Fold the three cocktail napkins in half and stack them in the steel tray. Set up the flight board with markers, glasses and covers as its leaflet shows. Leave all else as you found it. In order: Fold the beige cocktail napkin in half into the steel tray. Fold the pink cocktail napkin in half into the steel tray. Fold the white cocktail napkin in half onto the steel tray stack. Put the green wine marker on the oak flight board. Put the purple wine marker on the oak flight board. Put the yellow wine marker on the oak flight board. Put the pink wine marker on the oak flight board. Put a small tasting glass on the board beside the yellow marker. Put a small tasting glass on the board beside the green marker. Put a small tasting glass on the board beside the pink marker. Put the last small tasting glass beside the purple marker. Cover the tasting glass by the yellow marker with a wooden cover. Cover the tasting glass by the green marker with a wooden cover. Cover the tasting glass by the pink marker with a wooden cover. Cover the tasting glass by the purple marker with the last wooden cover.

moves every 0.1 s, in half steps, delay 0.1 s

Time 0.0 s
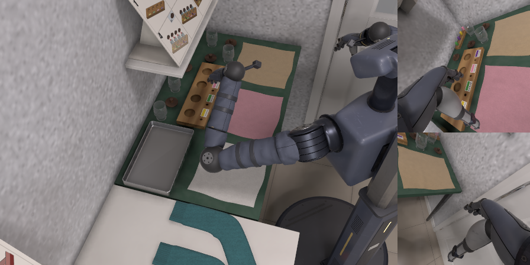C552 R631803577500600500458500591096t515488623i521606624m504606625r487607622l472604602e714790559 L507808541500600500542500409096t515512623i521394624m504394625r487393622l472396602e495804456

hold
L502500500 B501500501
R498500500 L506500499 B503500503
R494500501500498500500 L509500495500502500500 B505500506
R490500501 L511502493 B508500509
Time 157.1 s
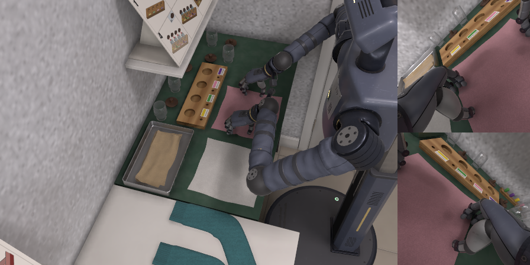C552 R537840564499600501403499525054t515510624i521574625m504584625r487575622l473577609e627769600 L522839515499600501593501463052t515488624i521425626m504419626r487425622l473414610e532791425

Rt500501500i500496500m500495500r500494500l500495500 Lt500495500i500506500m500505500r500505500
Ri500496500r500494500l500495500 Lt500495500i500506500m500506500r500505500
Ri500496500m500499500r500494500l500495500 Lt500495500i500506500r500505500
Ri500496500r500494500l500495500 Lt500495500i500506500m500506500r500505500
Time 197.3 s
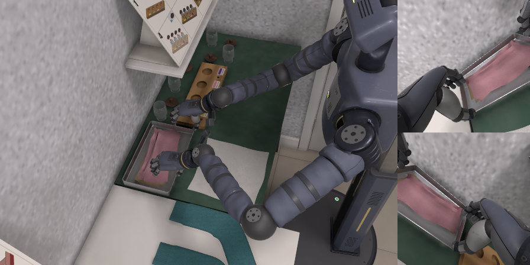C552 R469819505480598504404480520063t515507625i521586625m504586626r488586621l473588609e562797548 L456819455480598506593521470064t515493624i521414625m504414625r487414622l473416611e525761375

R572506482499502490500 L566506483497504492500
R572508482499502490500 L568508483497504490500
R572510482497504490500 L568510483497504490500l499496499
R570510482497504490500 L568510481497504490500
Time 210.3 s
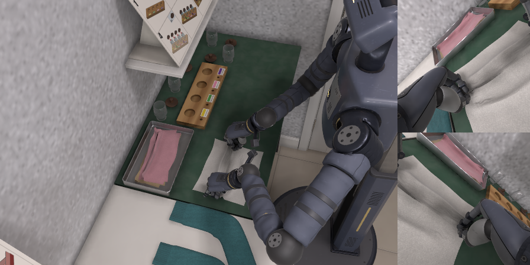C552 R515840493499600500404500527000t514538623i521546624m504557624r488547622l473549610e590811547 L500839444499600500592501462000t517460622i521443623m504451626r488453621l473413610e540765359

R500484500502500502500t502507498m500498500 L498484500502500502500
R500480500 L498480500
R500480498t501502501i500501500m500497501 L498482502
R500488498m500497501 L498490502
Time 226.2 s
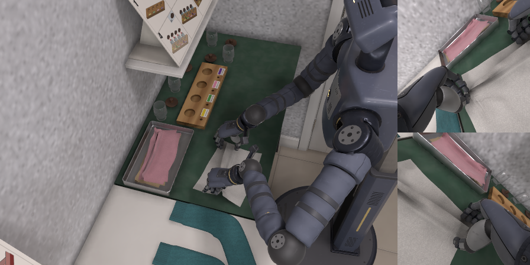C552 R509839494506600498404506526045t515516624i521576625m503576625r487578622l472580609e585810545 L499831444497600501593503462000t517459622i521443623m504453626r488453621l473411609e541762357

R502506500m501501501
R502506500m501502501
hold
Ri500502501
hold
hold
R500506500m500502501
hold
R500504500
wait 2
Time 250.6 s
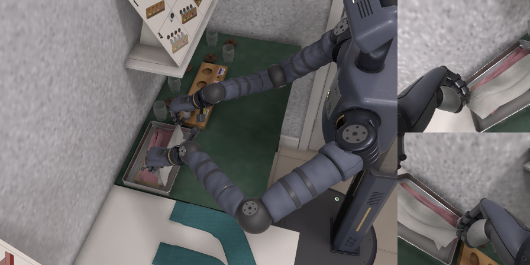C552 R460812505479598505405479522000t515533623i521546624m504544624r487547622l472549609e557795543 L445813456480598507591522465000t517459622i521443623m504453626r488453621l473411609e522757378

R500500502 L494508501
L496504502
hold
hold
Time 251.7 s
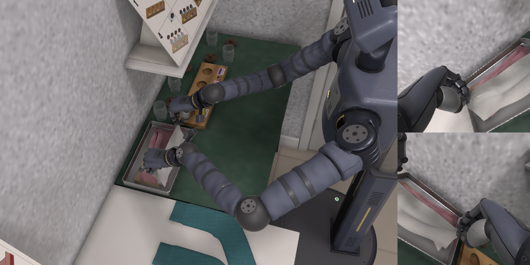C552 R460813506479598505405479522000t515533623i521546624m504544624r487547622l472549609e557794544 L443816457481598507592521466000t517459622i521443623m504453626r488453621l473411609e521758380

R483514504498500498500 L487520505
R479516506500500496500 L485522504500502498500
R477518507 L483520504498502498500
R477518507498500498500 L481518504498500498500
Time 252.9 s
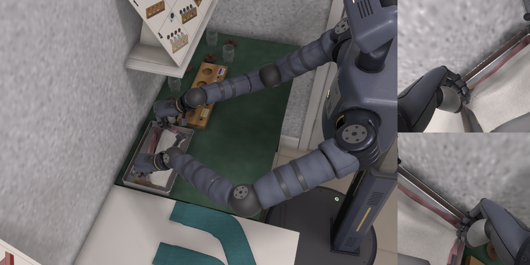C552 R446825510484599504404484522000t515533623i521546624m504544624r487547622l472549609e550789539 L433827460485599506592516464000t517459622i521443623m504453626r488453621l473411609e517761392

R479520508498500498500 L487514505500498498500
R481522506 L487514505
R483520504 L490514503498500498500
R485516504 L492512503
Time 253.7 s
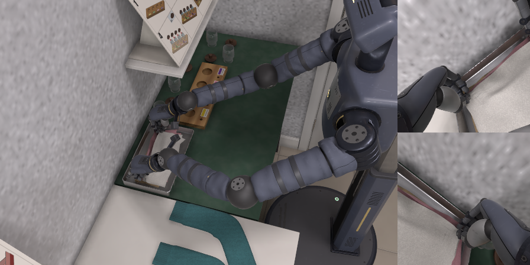C552 R439832512487599503403487522000t515533623i521546624m504544624r487547622l472549609e545784534 L429832461487599505592514465000t517459622i521443623m504453626r488453621l473411609e516763399

hold
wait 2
L498500500
L496500502
L494498503
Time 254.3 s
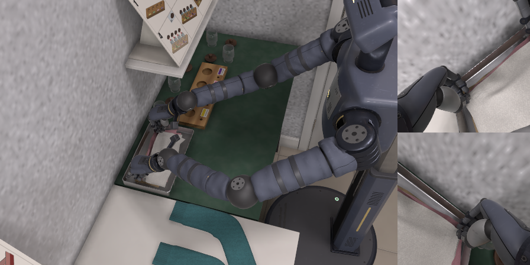C552 R439832512487599503403487522000t515533623i521546624m504544624r487547622l472549609e545784534 L429832461487599505592514465000t517459622i521443623m504453626r488453621l473411609e516763400

L491498505
L487500505
L485500504
L486500502
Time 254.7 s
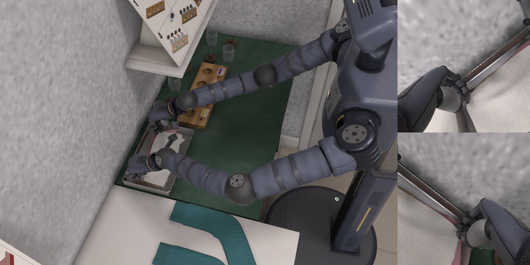C552 R439832512487599503403487522000t515533623i521546624m504544624r487547622l472549609e545784534 L427832462487599505592514465000t517459622i521443623m504453626r488453621l473411609e515763402

L490500503
L492500503
L494500501
L498500502
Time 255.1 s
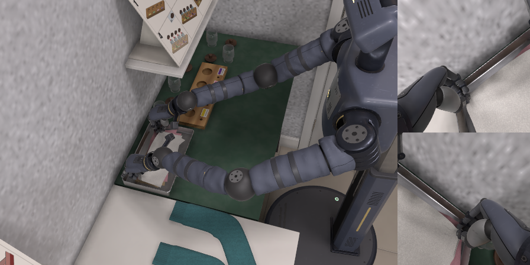C552 R439832512487599503403487522000t515533623i521546624m504544624r487547622l472549609e545784534 L424832462487599505592514465000t517459622i521443623m504453626r488453621l473411609e515763406

hold
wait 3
L500496500
L502490500
L502484500
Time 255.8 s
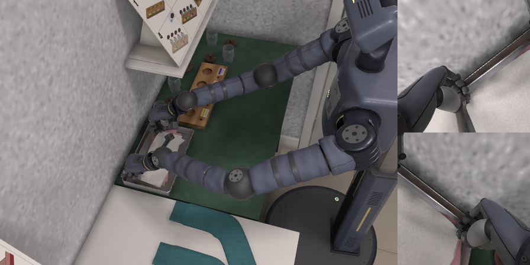C552 R439832512487599503403487522000t515533623i521546624m504544624r487547622l472549609e545784534 L424832462487599505592514465000t517459622i521443623m504453626r488453621l473411609e515763406

L502480498
L504476498502500500500e496484483
L504472498
L504470498502500502500
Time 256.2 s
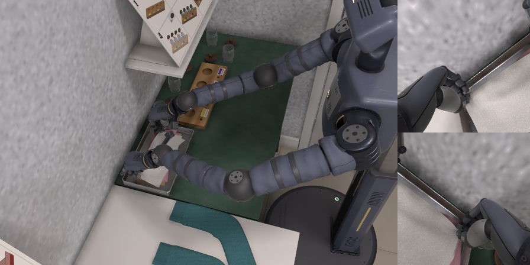C552 R439832512487599503403487522000t515533623i521546624m504544624r487547622l472549609e545784534 L425828462487599505592514465000t517459622i521443623m504453626r488453621l473411609e514761403

L504470498
L504470498
L504468500500500502500
L504472498
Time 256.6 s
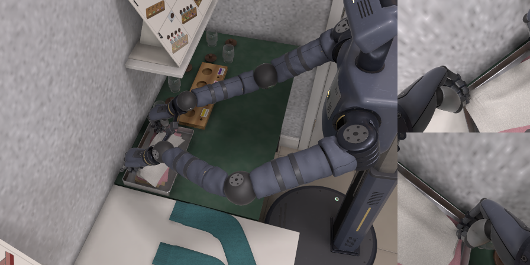C552 R439832512487599503403487522000t515533623i521546624m504544624r487547622l472549609e545784534 L426822462485599506592516465000t517459622i521443623m504453626r488453621l473411609e514758400

L504478498
L502484498
L502490498
L502494500
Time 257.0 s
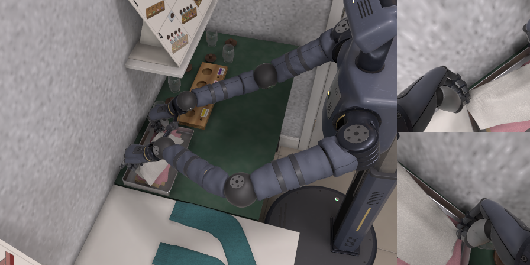C552 R439832512487599503403486522000t515533623i521546624m504544625r487547622l472549609e545784534 L426817462485599506592517465000t518459622i521443623m504453626r488453621l473411609e514756397

hold
hold
hold
hold
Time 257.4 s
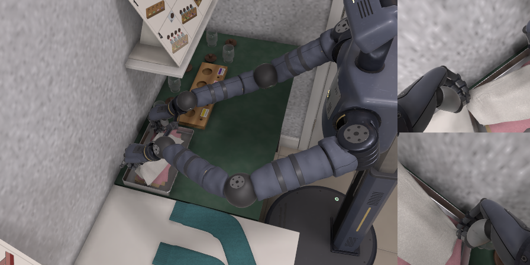C552 R439832512487599503403487522000t515533623i521546624m504544625r487547622l472549609e545784534 L426816462485599506592516465000t518459622i521443623m504453626r488453621l473411609e514756397

R504496500500500502500 L502496498
R508492499 L504492498502500502500
R510486499502500502500 L508484497
R512480497502500502500 L513482495
R519476494502500504500 L515478494
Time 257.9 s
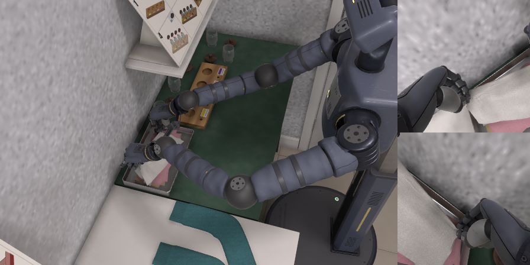C552 R440830511486599503404485522000t515533623i521546624m504544625r487547622l472549609e546785535 L427815462484598507592518465000t518459622i521443623m504453626r488453621l473411609e514755395

R523474494 L519478494
R523474494500500504500 L521478494e505484474
R523474494 L523480493500500502500
R523474494e510506515 L525484491
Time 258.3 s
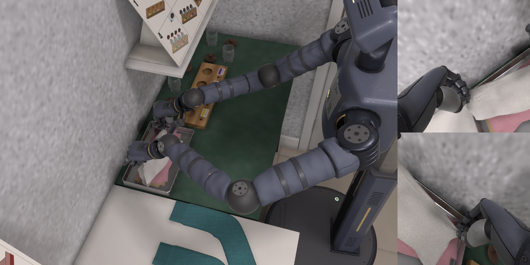C552 R444825510483598504404482522000t515533623i521546624m504544625r487547622l472549609e549788538 L431810460483598507592518465000t518459622i521443623m504453626r488453621l473411609e515753390

R523472494502500502500e508504515 L525486491
R523474493e509506511 L525488491502500502500
R525474493e509508509 L525488495
R523472493e507506509 L523490493
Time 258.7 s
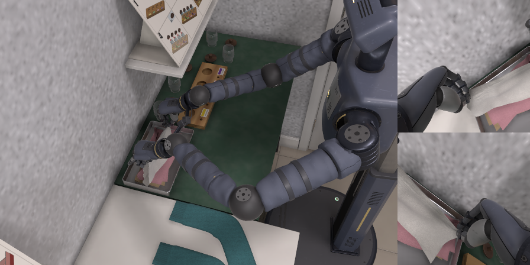C552 R449819509481598504404481522000t515533623i521546624m504544625r487547622l472549609e552790541 L436807458482598507592520465000t518459622i521443623m504453626r488453621l473411609e517752384

R523472493500500502500 L523494494
R523472493 L523496494500500502500
R523474493502500502500 L525496495
R523474493502500502500 L523498493502500502500
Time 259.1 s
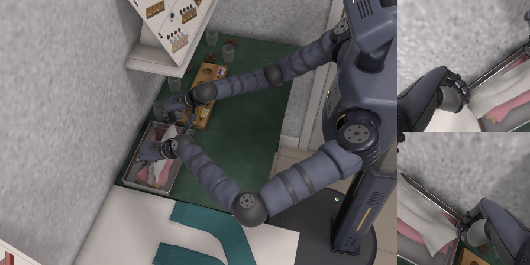C552 R454813507480598504405480522000t515533623i521546624m504544625r487547622l472549609e554792543 L441806457481598507591521465000t518459622i521443623m504453626r488453621l473411609e519752380

R523474493 L523500493
R519476494500500502500 L519500494
R515480496 L517498496500500502500
R512486497 L512500497
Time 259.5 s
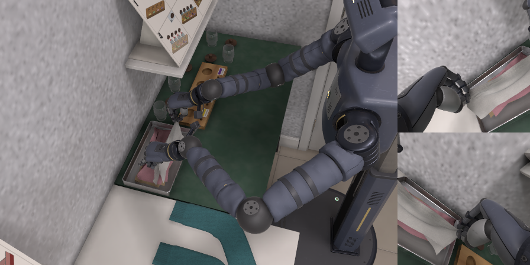C552 R459808506478598505405478522000t515533623i521546624m504544625r487547622l472549609e555793543 L446805456480598508591522466000t518459622i521443623m504453626r488453621l473411609e522752376

R508490497 L508500497
R504494498
hold
R500500500
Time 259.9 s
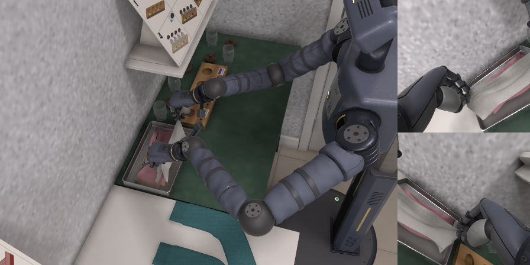C552 R461806505478597505405478522000t515533623i521546624m504544625r487547622l472549609e555793544 L447805455479597508591523466000t518459622i521443623m504453626r488453621l473411609e523753374

hold
hold
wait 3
R500502500 L502504500
R496506502500500502500 L502510500
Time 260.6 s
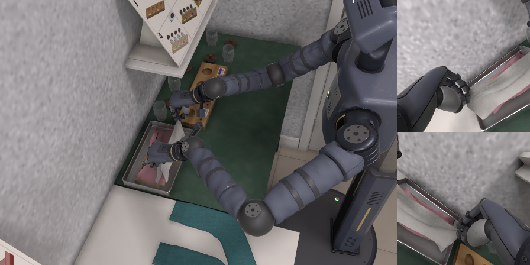C552 R461806505478598505405478522000t515533623i521546624m504544625r487547622l472549609e555793544 L447805455479597508591523466000t518459622i521443623m504453626r488453621l473411609e523753374

R494512501 L502516500
R494516503 L502520500
R492518501 L498524502
R494518501500500498500 L491526505500500498500
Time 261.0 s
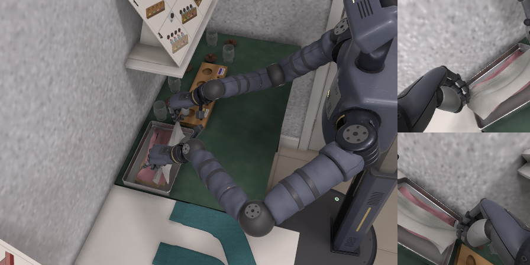C552 R459808506478597505405477522000t515533623i521546624m504544625r487547622l472549609e556793544 L448809455479597508591523465000t518459622i521443623m504453626r488453621l473411609e523754375

R496518502 L485528506
R496516502 L483526504498500498500
R496516502500500498500 L483524506e492502517
R494516501 L481524506500500498500
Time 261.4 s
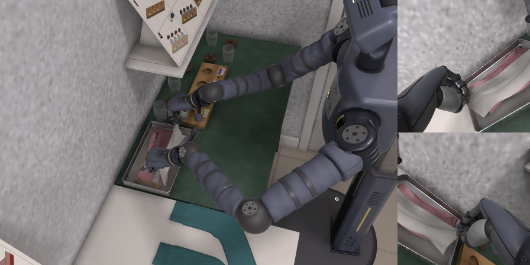C552 R458812506479598505405478522000t515533623i521546624m504544625r487547622l472549609e556794543 L445815456480598508591521465000t518459622i521443623m504453626r488453621l473411609e522757378

R492516503498500498500 L481524506500500498500
R489518505 L481526506498500498500
R485516506498500498500 L479522508498500498500
R481518506500500498500 L479520506
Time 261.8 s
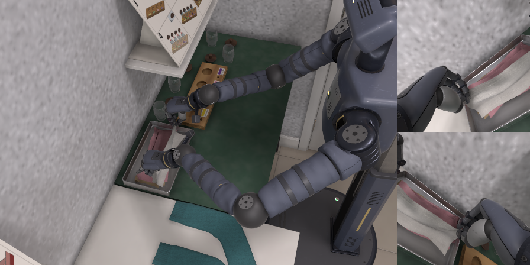C552 R456816506480598504404480522000t515533623i521546624m504544625r487547622l472549609e555794542 L441820458482598507592519465000t518459622i521443623m504453626r488453621l473411609e520758383

R477518507500500498500 L481518506500500498500
R477520506500500498500 L483516504
R477518506498500498500 L483514506498500498500
R477520507 L483516506
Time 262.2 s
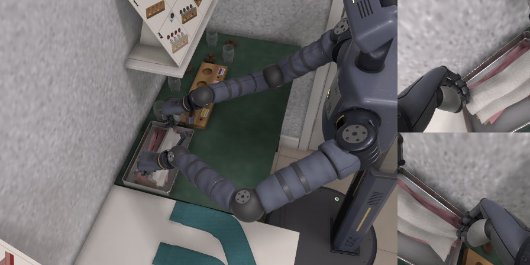C552 R452820508482598504404482522000t515533623i521546624m504544625r487547622l472549609e553792541 L437824459484598507592518465000t518459622i521443623m504453626r488453621l473411609e518759387

R477520509500500498500 L483514506
R477520507 L483514504
R477520506 L481514506500500498500
R479522506498500500500 L481516504
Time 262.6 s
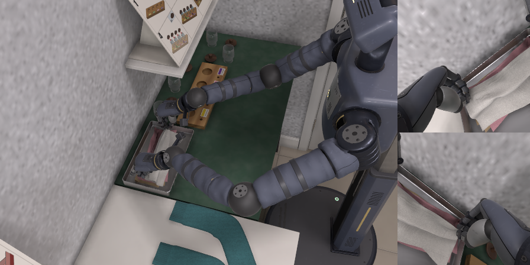C552 R446825509484599504404483522000t515533623i521546624m504544625r487547622l472549609e551789539 L433827460484599506592517465000t518459622i521443623m504453626r488453621l473411609e517760392

R479522508498500498500 L481516506
R481522508 L483516506498500498500
R483520504 L485514506
R487518505500500498500 L485510504
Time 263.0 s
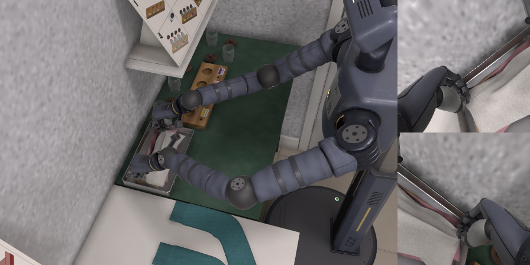C552 R442830511485599503404485522000t515533623i521546624m504544625r487547622l472549609e548787536 L429831461486599506592515465000t518459622i521443623m504453626r488453621l473411609e516762398

R490512503 L490510503
R494508501 L494506501
L496504502
L498500500
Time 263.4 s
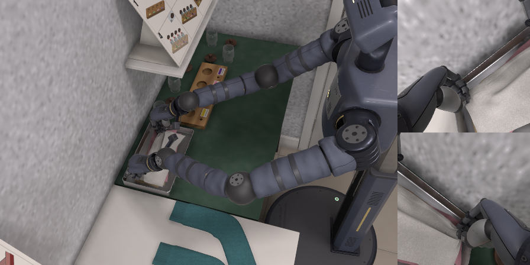C552 R440832511486599503403486522000t515533623i521546624m504544625r487547622l472549609e546785534 L427832462486599506592515465000t518459622i521443623m504453626r488453621l473411609e515762402

R500500500
hold
hold
R498500502 L498500500
R496500502 L498500502500500498500
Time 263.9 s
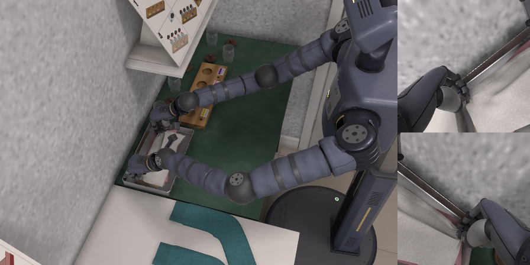C552 R440832511486599503404486522000t515533623i521546624m504544625r487547622l472549609e546785534 L427833462486599506592515465000t518459622i521443623m504453626r488453621l473411609e515762403

R494500503 L496500502
R494500503 L496500502
R492500503 L494500501498500500500
R492500503 L494500501
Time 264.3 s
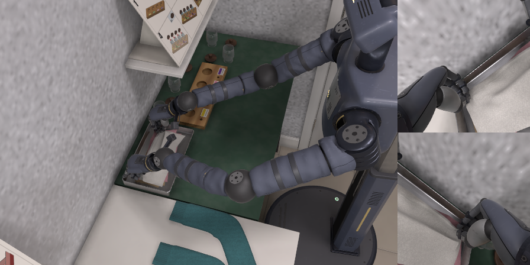C552 R439832512486599503404486522000t515533623i521546624m504544625r487547622l472549609e545784533 L426833462487599506592514465000t518459622i521443623m504453626r488453621l473411609e515762404

R494500503
R496500502 L498500502
hold
L500500500
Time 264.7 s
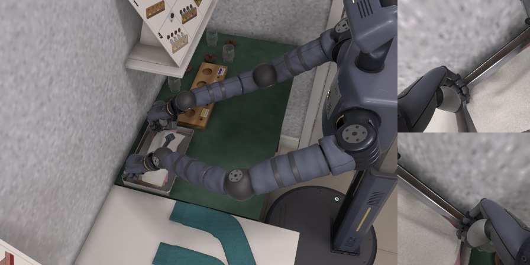C552 R438833513486599503404486522000t515533623i521546624m504544625r487547622l472549609e544783533 L425833462487599505593514464000t518459622i521443623m504453626r488453621l473411609e515762406

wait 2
L500500500
Ri499496498m500500499r500501500l500501500 Li500499501m500503498r500499500l500499500
Rt501503499i500503500m500507500r500507500l499505500 Lt498503501i500496501m500496499r499493501l499504501
Rt500497500i500514502m500517501r500513501l499515501 Lt498511502i500492502m500489501r499488501l501513501
Rt500493501i500517502m500520501r499519500l500517500 Lt498515502i500491501m500478502r498482501l501515500
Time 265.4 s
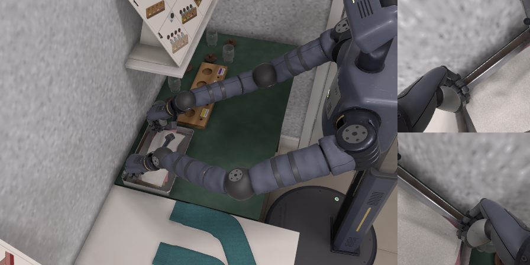C552 R437832512486599503404486522000t515534623i521548624m504548624r487550622l472552609e544783533 L425833462487599505593514465000t517459622i521441624m504451625r487449622l472413610e514762406

Rt500492502i500515501r500515500 Lt499513502m500483501r499487500l502513499
Ri500511500m500509500r500508499 Lt499507501m500490499l500507499
Rr501503499l501505500 Lr501496499
Ri500503500
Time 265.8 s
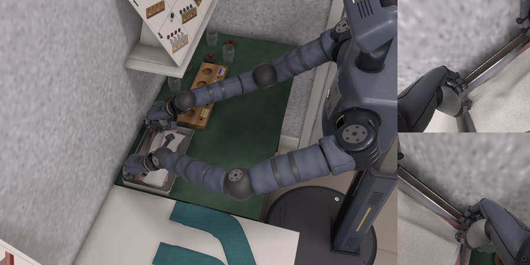C552 R437832512486599503404486522024t515526625i521566625m504566625r487567622l472567609e544783533 L425833462487599505593514465026t515474624i521433625m504433626r486434622l473429609e514762406

Rr500501500 Lr501498500
hold
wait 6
R498490500t500495499i500505500m500505500r500505500l500505500 L500490500t500506500i500494500m500494500r500494500l500494500
R498480500t500493499i500507500m500507500r500507500l500507500 L498480500i500493500m500493500r500493500e495484493
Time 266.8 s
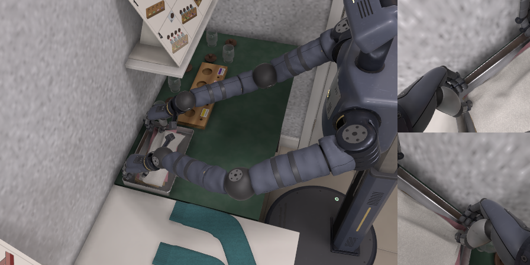C552 R437832512486599503404486522026t515526625i521567625m504567625r487568622l473570610e544783533 L425833462487599505593513465027t515474624i521433625m504432625r487432622l473430609e514762406

R500468500t500494500 L500468500502500502500t500506500
R506462499502500504500e504502519 L506460499502500504500
R512458497503500508500 L515460496503498508500l500499500
R521464494503502510500 L519462494505498513500
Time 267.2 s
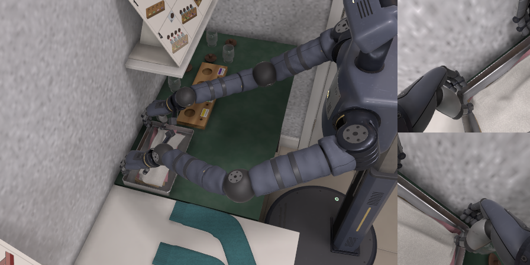C552 R438825512484599504404483522039t515519625i521574626m504574625r487575622l473577610e544782535 L425826462485599506592516465040t515480624i521426625m504426626r487425622l473424609e514759402

R521470494503500510500 L519470494505500511500
R515480496503500508500 L515478496503500508500
R506490499 L506490499
L502498500
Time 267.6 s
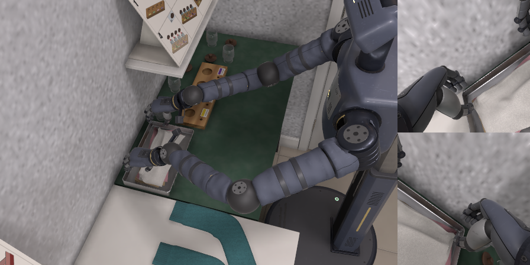C552 R441819511477597506405476522040t515519625i521574626m504574625r487575622l473577610e548786538 L429820461477597508591524466040t515481624i521426625m504426626r487425622l472423610e516758393

hold
hold
R510492497 L510494497502502500500
R525488495500500502500 L521488492502504502500
